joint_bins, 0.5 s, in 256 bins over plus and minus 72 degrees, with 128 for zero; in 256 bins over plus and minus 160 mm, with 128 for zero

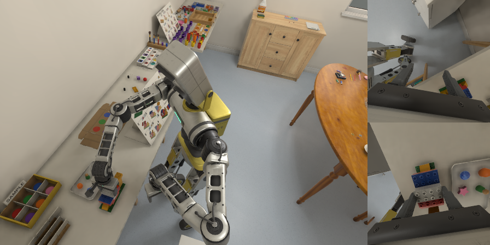R joints 77 -5 -96 56 -98 78 13, 485 68 872, 1 1 -100, 76 -65 0, 62. L joints 96 64 -110 141 81 -79 -9, 278 210 947, 0 0 -100, 100 7 0, 74. Torso joints 450. Base. Camera 421 579 1892, -34 -58 -74, -91 41 10

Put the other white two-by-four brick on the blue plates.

129 129 129 129 129 129 128 122 128 128 128 128 128 128 128 173 128 128 128 128
